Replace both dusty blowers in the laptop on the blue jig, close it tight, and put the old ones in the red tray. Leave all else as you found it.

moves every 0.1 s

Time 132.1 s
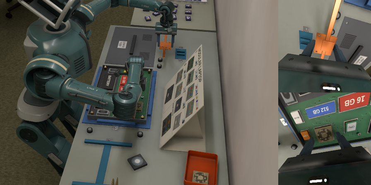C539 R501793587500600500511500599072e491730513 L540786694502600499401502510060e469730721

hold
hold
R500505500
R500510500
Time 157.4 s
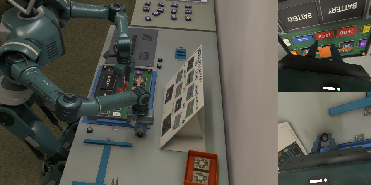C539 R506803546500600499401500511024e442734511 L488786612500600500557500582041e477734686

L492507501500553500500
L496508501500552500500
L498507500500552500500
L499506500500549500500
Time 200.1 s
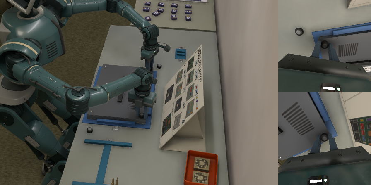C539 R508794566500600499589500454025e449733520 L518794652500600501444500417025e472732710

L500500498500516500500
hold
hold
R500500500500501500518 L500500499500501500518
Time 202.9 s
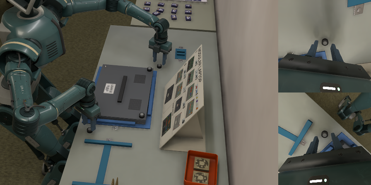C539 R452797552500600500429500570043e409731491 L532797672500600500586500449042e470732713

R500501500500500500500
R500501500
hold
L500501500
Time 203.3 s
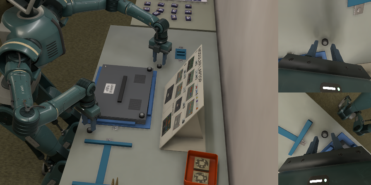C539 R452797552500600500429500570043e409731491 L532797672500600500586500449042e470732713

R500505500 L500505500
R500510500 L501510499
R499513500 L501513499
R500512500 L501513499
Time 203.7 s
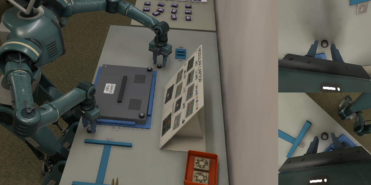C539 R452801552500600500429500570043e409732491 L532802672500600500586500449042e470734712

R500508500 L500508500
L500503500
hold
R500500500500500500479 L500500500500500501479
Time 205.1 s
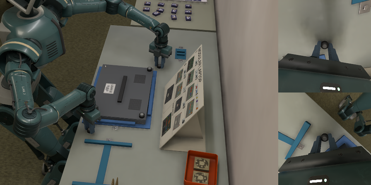C539 R452803552500600500429500570024e409733492 L532803672499600500586501449024e471735711

R500486500500496500500 L499482500500497500500
R500481501500479500500 L495470499500479500500
R500479501500460500500 L489463497500460500500
R500480502500451500500e501491500 L477467495500452500500
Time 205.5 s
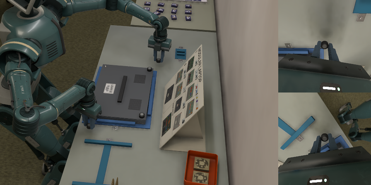C539 R452796552500600500411500545024e409730491 L530792671499600500597501477024e470730714

R501482505500449500500e505490501 L465477492500450500500
R502482510500448500500 L458488491500449500500
R502483514500449501500 L456495490500449500500
R502487519499449501500 L454500490500449501500
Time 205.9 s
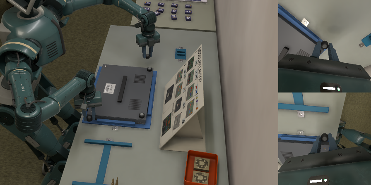C539 R452788556500600500404500472024e412727492 L514785667500600500587500549024e464728723

R503491521500449500500 L454501490500449501500
R503496521500448500500e523495509 L454501489500449501500
R502498519500449500500 L454500489500450500500
R503499521500449500500 L454501490500449500500
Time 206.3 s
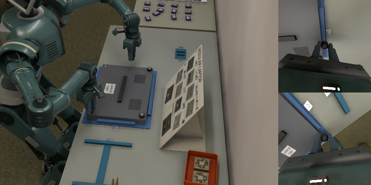C539 R453785564500600500451500413024e422726497 L494785662500600500531500595024e460728729

R503500523500449500500 L455501490500449501500
R503502522500449500500 L455501490499449501500e497499503
R503503520500449500500 L455501489500449500500
R502506514500450500500e514498509 L456501489500450500500
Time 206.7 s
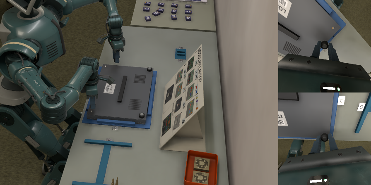C539 R454786574500600500525500403024e432726503 L474785657501600500457500590024e459729731

R501508507500450500500e508498507 L459503490500450501500
R500508503500449500500 L471509494499449501500
R500507501500452500500 L486513497500452501500
R500504501500470500500 L495510499500470501500
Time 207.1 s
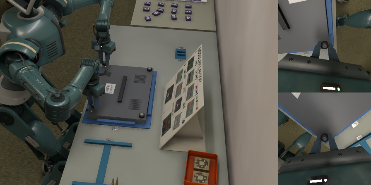C539 R455789576500600500583500445024e434727504 L462788654500600500408500539024e460731729

R500501500500489500500
hold
hold
R498502497500499500500 L502502504500497500500
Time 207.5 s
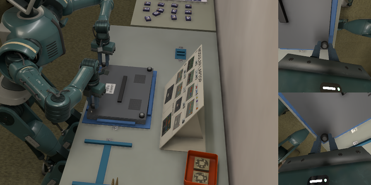C539 R455789576500600500589500453024e434727504 L461789654500600500405500530024e460732729

R495504494500498500500 L503504507500494500500
R494504493500498500500 L503504509500493500500
R495504494500498500500 L504504508500493500500
R497505496 L503505506500495500500
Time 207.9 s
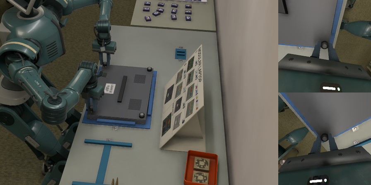C539 R452791573500600500590500456024e431728502 L463791658500600500402500521024e457733732

R499505498 L501505503
R500505499 L500505501
R500504500 L500505500
L500503500500500499500
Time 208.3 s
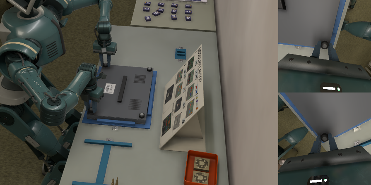C539 R452793573500600500590500457024e430729502 L463793658500600500402500519024e456734733

hold
hold
R500501500499525500500 L501501500500525500500
R500500500500550500500 L501500500500550500500
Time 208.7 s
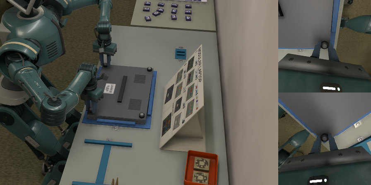C539 R452793573500600500577500436024e431729502 L463793658499600500409499542024e456734733

R500500500500560500500 L501500500500560499500e501494500
R500500500500560500500e500501500 L501500500500560499500
R500500500500561500500 L501500500500562500500
R500500500500561500500 L501500500500561500500
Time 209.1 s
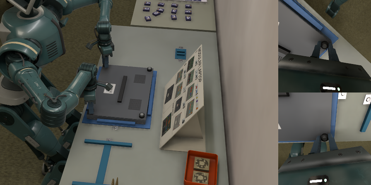C539 R452793573500600500498500400024e430730502 L463793658499600500476500597024e456732733

R500500500500561500500 L501500500500561499500
R500500500500561500500 L501500500500561499500e501495499
R500500500500560499500e500502501 L501500500500560500500
R500500501500561499500 L501500500500561500500
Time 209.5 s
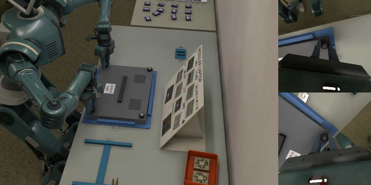C539 R452793573500600499420500440024e430732502 L463793658500600500561500579024e457730733

R500500501500560500500 L501500500500561500500
R500500501501560500500 L501500499500561500500
R500500501500561499500e499503499 L501500499500561500500e502495500
R500500501500561499500 L501500499500560500500
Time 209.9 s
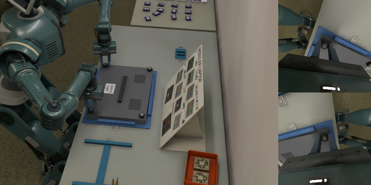C539 R452793573500600499403500525024e430734502 L463793658500600500600500501024e457729732

R500500501501560499500 L501500499500560500500
R500500501501560499500e499503500 L501500500500561500500e499495499
R501500501500561499500 L501500500500561500500
R501500501500561500500 L500500500500561500500
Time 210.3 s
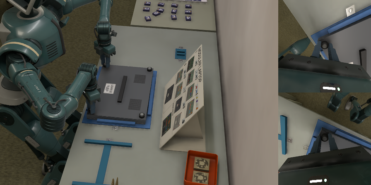C539 R452793573499600500459500591024e429736502 L463793658500600500563500422024e457727732

R501500500500560499500 L500500500500560500500
R501500500500560499500e499503500 L500500500500560500500e501495499
R501500500500561499500 L500500500500561500500
R501500500500561499500 L500500500500561500500
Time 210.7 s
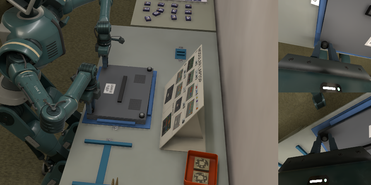C539 R452793573500600500546500589024e429738502 L463793658500600500478500402024e457726732

R501499500500561500500 L500499500501561500500
R501498500500560500500e499502499 L500499500501560500500e502494498
R501498500500560499500 L500498500500560500500
R500497500499557499500 L501497500500556500500
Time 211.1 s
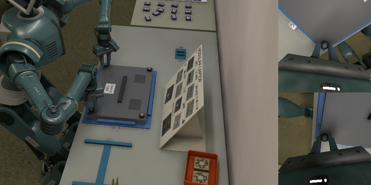C539 R452793573500600500598500520024e428740502 L463793658500600500411500455024e457724732

R500497500500536500500 L501497500500535500500
L500498500500514500500
R500498500500502499500
hold
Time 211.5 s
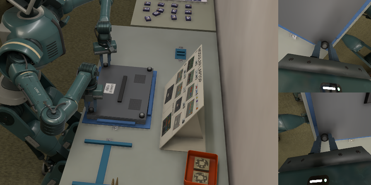C539 R452793573500600500600500498024e428741502 L463793658499600500403499476024e457724732

hold
R500500500500501500514 L500500500500501499514
R500501500500498500500 L500501500500498499500
R499501500500476500500 L500501500500477500500
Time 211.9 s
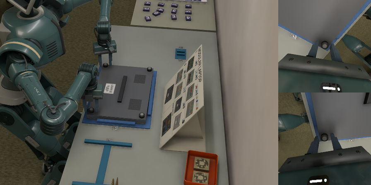C539 R452793573500600500600500504038e428741502 L463793658500600500404500471038e458724732

R500501500500453500500e501494499 L500501500500453501500e500500500
R500500500500442500500 L500500500500441500500
R500500500500440500500 L500500500500440500500
R499500500500440500500 L500500500500440500500
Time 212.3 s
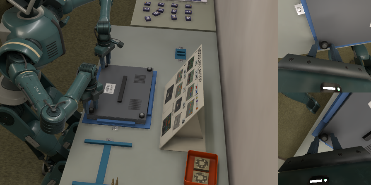C539 R452793573500600500563500577038e429739502 L463793658500600500459500409038e458725732

R500500500500440500500e501494500 L500500501500439500500e500502501
R500500500500440500500 L500500500500440500500
R500500500500439500500 L500500500499439500500
R500500500500439500500 L500501500499439500500
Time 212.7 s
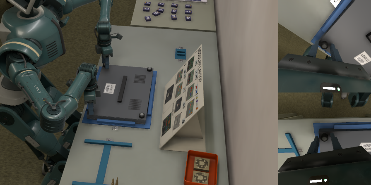C539 R452793573500600500479500598038e429737502 L463793658500600500546500411038e457727732

R500500500500439500500e501494500 L500500500500440500500e501501501
R500500500500439500500 L500500500500440500500
R500500500500440500500 L500500500500440500500
R500500500500440500500 L499500500500439500500
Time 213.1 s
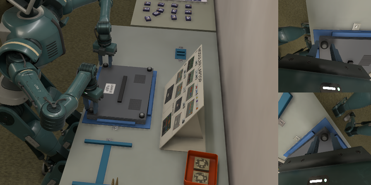C539 R452793573500600500410500544038e429735502 L463793658500600500598500480038e457728732

R500500500500440500500e501494500 L500500500500439500500e500501500
R500500500500439500500 L500500500499439500500
R500500500500439500500 L500499500500440500500
R500500500499439500500 L500500500500440500500
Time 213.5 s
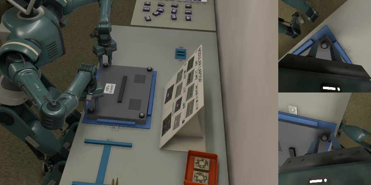C539 R452793573500600500410500457038e430733501 L463793658500600500576500565038e457730733

R500500500499439500500 L500500499500439500500e500502501
R500499500500440501500 L500500500500439500500
R500500500500440501500e501493500 L500500500500440500500
R500500499500440500500 L500500500500440500500
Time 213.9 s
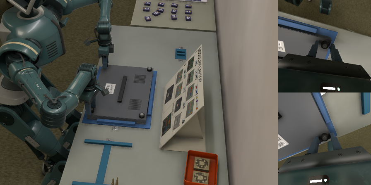C539 R452793573500600500477500403038e430731502 L463793658500600500497500600038e456731733

R501500500500440500500 L500500500500439500500
R500500500500439500500 L500500500500439500500e500503499
R500500500500439500500 L500500500500440500500
R500500500499440500500e502493500 L500500500500440500500
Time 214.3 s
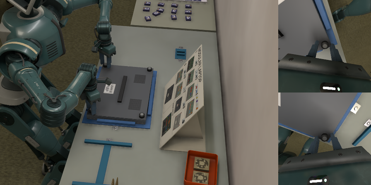C539 R452793573500600500562500422038e430730501 L463793658500600500420500560038e456733733

R500500500499443500483 L500500500500443500483
R500500500500463500500 L500500500500463500500
R500500500500489501500 L500500500500489500500
R500500500500522500500 L501500500500521500500
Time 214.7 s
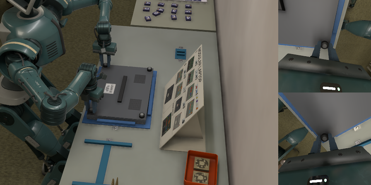C539 R452793573500600500587500451025e431728502 L463793658500600500403500525024e456734733

R500500500500547500500 L501500500500547500500e501494500
R500500500500558500500 L501500500500559500500
R500500500500560500500 L501500500500561500500
R500500500500561500500e499503499 L501500500500561500500
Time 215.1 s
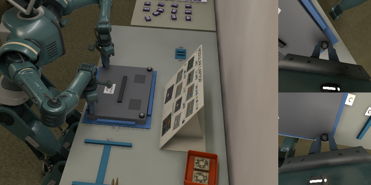C539 R452793573500600500520500402024e430730502 L463793658500600500455500589024e456733733

R500500500500561500500 L501500500500561500500
R500500500500560499500 L501500500500561500500e501494500
R500500500500561499500 L501500500500561499500
R500500500500561500500 L501500500500561499500
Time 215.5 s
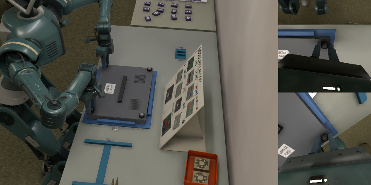C539 R452793573500600499436499423024e430732502 L463793658500600500542500591024e456731733

R500500501501560500500e499502500 L501500500500560500500e501495500
R500500501500560499500 L501500500500560500500
R500500501500561499500 L501500500500561500500
R500500501501561499500 L501500500500561500500
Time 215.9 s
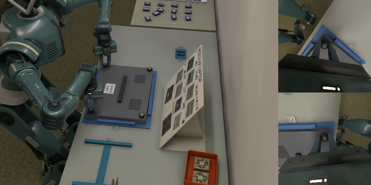C539 R452793573499600499400499502024e430733502 L463793658500600500597500524024e457730733

R500500500501561499500e498502499 L501500500500561500500e500494498
R500500500500561499500 L501500500500561500500
R500500500500561499500 L501500500500561500500
R500500500500560499500 L501500500500560500500
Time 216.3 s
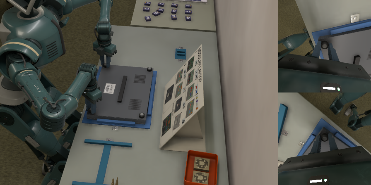C539 R452793573500600500440500580024e429735501 L463793658500600500579500439024e457728732

R501500500500560499500 L501500500500560500500e501494500
R501500500500561500500 L501500500500561500500
R501500500500561500500 L501500500500561500500
R500500500500561500500e500502501 L501500500500560500500
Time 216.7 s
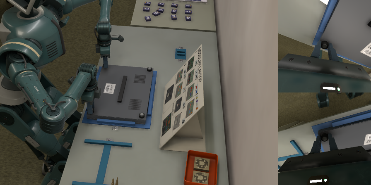C539 R452793573500600500525500597024e429738502 L463793658500600500501500400024e457726732

R500500500500560500500 L501500500500560500500
R500500500500560500500 L501500500500561500500e502496499
R500500500500561500500 L501500500500561500500
R500500500500561500500 L501500500500560500500
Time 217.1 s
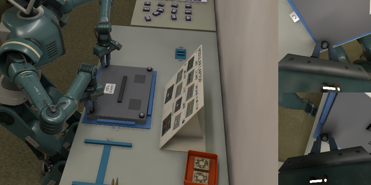C539 R452793573500600500591500540024e428739502 L463794658500600500422500437024e458725732

R500500500500557500500 L501500500500557500500e500495500
R500500500500535500500 L501500500500536500500
R500500500500513500500
hold
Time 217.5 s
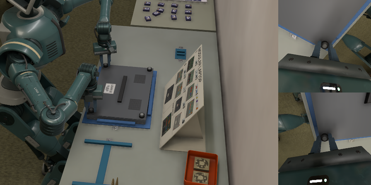C539 R452793573500600500600500498024e428741502 L463794658500600500403500476024e458724732

hold
R500500500500501500514 L501500500500501500514
R500500500500498500500 L501500500500498500500
R500500500500476500500 L501500500500476500500
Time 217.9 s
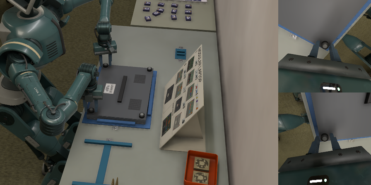C539 R452793573500600500600500503038e428741502 L463794658500600500404500471037e458724732

R500500500500453500500e502493500 L499500500500452500500
R500500500500442500500 L499500500500441500500
R500500500500440500500 L500500500499440500500e499502501
R500500500499439500500 L500500500500440500500
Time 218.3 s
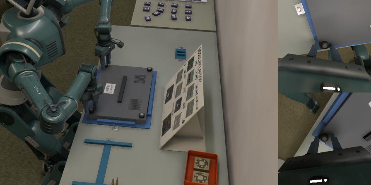C539 R452793573500600500564500577038e429739502 L463793658500600500458500409038e457725732

R500500500500439500500 L500500500500440500500
R500500500500439500500 L500500500500439500500
R500500499500440500500e501494500 L500500500500439500500e498502501
R500500500500439500500 L500500500500439500500
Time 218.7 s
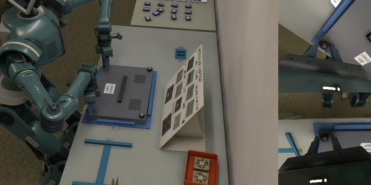C539 R452793573500600500479500598038e429737502 L463793658500600500546500411038e457727732

R501500500500440500500 L500500500500440500500
R500500500500440500500 L500500500500440500500e499503502
R500499500500440500500 L500500500500440500500
R500500500500440500500 L500500500500440500500e500501499
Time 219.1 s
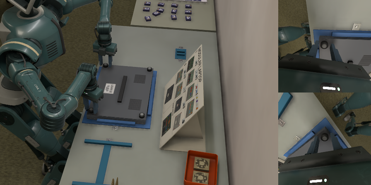C539 R452793573500600500411500545038e429735501 L463793658500600500598500480038e457728732

R500500500500439501500 L500501500500440500500
R500500500500439501500e502493500 L500500499500439499500
R500500500500439500500 L500500500500439499500
R500500500500439500500 L500500500500439500500e499503502
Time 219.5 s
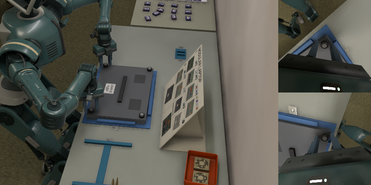C539 R452793573500600500409500457038e430733502 L463794658500600500577500564038e457730732

R500500500500439500500 L500500500500439500500
R500500500500439500500 L500500500500439500500
R500500500500440500500 L500500500500440500500e500502500
R500500500500440500500e502494502 L500500500500440500500
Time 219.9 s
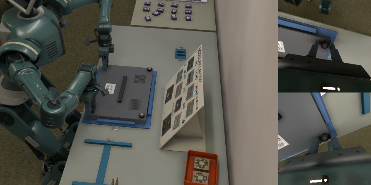C539 R452793573500600500477500403038e430731501 L463794658500600500497500600038e457731733

R500500500500439500500 L500500499500439500500
R500500500500439500500 L500500500500439500500
R500500500499439500500 L500500500500439500500
R500500500499440500500 L500500500500439500500e499503501
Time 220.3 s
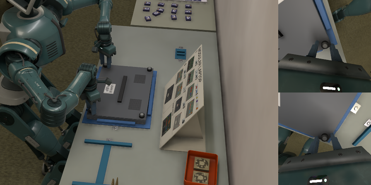C539 R452793573500600500562500422038e430730502 L463793658500600500420500560038e456733733

R500500500500443500483 L499500500500443500483
R500500500500463500500 L499500500500464500500
R500500500500489500500 L500500500500489500500
R500500500500521500500 L500500500500521500500
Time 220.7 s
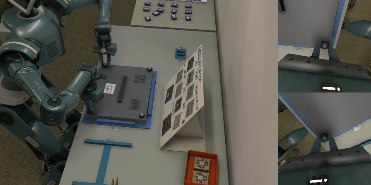C539 R452793573500600500587500451024e430729502 L463793658500600500403500525025e456734733

R500500500500547500500e501500500 L501500500500547500500e501495500
R500500500500559500500 L501500500500559500500
R500500500500560500500 L501500500500560499500
R500500500500561500500 L501500500500561499500
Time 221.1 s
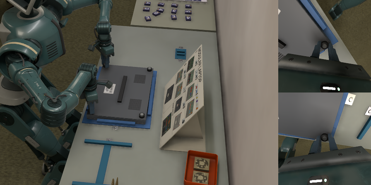C539 R452793573500600500520500402024e430730502 L463794658500600500455500589024e456733733

R500500500500560500500 L501500500500560500500e501494500
R500500500500560500500 L501500500500560500500
R500500500500561500500e500500500 L501500500500560500500
R500500500500561499500 L501500500500561499500
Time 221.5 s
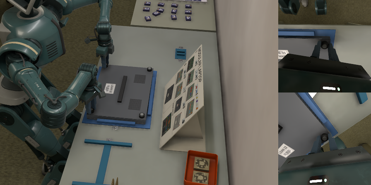C539 R452793573499600500436499423024e430731502 L463794658500600500542500591024e457731733

R500500500500561499500 L501500499500561500500
R500500500500561500500 L501500499500561500500e501496501
R500500500501561500500 L501500499499561500500
R500500500500560499500 L501500499499561500500e500494501
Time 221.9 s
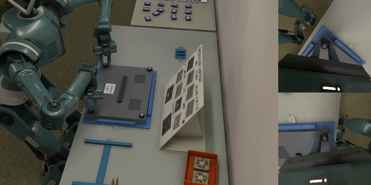C539 R452793573499600500400499503024e430734502 L463794658500600500597500524024e457730732

R500500500500560499500 L501500499499560500500
R500500500500561499500 L501500499500561500500
R500500500500560499500e500502501 L501500499500560500500
R500500500500560499500 L500500499500560500500
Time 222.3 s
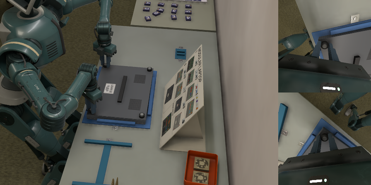C539 R452793573500600500440500580024e429735502 L463794658500600500579500439024e457728732

R500500500500561499500 L500500499500561500500e501495500
R500500500500560499500 L500500499500561500500
R500500500500561499500 L500500500500561500500
R500500500500561500500e500503501 L500500500500561500500e501495499
